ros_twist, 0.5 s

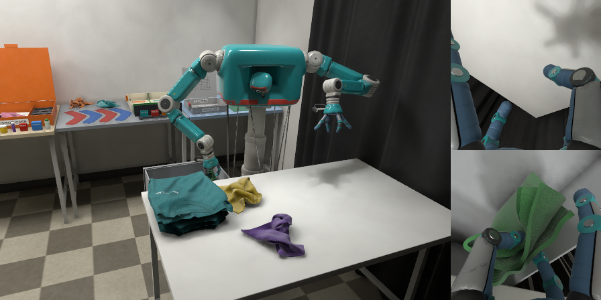R 152 -260 769, -5 25 -97, -21 95 25, 6, tips 0 -10 120, 75 0 122, 0 10 121, -75 0 122. L 352 291 1098, 34 1 -94, -93 -12 -34, 60, tips 0 37 123, 95 0 110, 0 -37 123, -95 0 110. Base. Camera 1773 -472 1615, -91 15 -39, 15 99 3

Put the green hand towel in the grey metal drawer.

right_twist: {linear: {x: 0.014, y: -0.057, z: -0.053}, angular: {x: 0.06, y: 0.02, z: 0.00}}
right_gripper: {position: 0.000}
right_thumb: {thumb_x: 0.000, thumb_y: 0.000, thumb_z: 0.000}
right_index: {index_x: 0.000, index_y: 0.000, index_z: 0.000}
right_middle: {middle_x: 0.000, middle_y: 0.000, middle_z: 0.000}
right_ring: {ring_x: 0.000, ring_y: 0.000, ring_z: 0.000}
left_twist: {linear: {x: 0.000, y: 0.000, z: 0.000}, angular: {x: 0.00, y: 0.00, z: 0.00}}
left_gripper: {position: 0.060}
left_thumb: {thumb_x: 0.000, thumb_y: 0.000, thumb_z: 0.000}
left_index: {index_x: 0.000, index_y: 0.000, index_z: 0.000}
left_middle: {middle_x: 0.000, middle_y: 0.000, middle_z: 0.000}
left_ring: {ring_x: 0.000, ring_y: 0.000, ring_z: 0.000}
cmd_vel: {linear: {x: 0.000, y: 0.000}, angular: {z: 0.000}}
